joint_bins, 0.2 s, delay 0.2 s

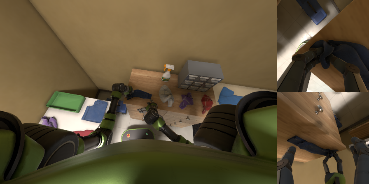R joints -43 -31 127 -47 -75 -68, 354 -88 238, 44 29 -85, -60 80 -3, 126, tips 0 -75 145, 12 74 146, -12 74 147. L joints -16 0 99 29 -70 132, 485 56 187, 0 0 -100, 49 -87 0, 1, tips 0 12 145, 12 -5 147, -12 -6 146. Torso joints 728. Base. Camera 95 -5 1015, 45 -4 -89, -8 -100 0

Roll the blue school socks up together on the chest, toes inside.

128 128 128 128 128 128 255 128 128 128 128 128 128 128 128 128 127 129 132 127 123 131 0 128 128 128 128 128 128 128 128 128 128 128 128 128
